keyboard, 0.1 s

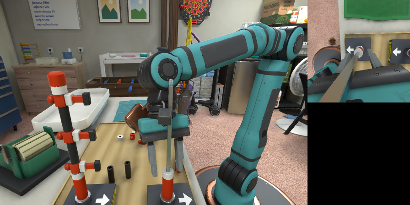R 29 279 306, 8 95 -31, -97 0 -26, 52. Camera 417, 0 35 94, 100 1 0

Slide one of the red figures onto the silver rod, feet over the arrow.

> a5 r2 w4
